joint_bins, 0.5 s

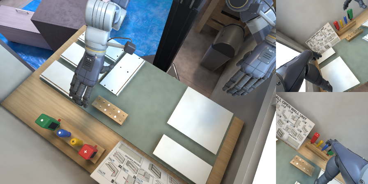R joints -6 61 -19 73 11 -95 23, 626 -23 317, -2 8 -100, 100 8 -1, 96, tips 15 -36 106, 21 130 107, 4 130 108, -13 131 104, -31 125 83. L joints -102 -67 144 127 76 -116 25, 347 344 377, 0 0 -100, -100 0 0, 96, tips 15 12 123, 21 -106 124, 4 -106 125, -13 -107 122, -28 -104 102. Torso joints 681. Base. Camera 749 179 840, -33 -14 -93, -56 83 7

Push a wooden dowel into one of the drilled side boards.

206 121 73 125 224 159 129 255 128 128 128 128 128 128 128 128 128 128 128 128 128 128 128 128 128 128 128 128 128 128 255 128 128 128 128 128 128 128 128 128 128 128 128 128 128 128 127 128 128 128
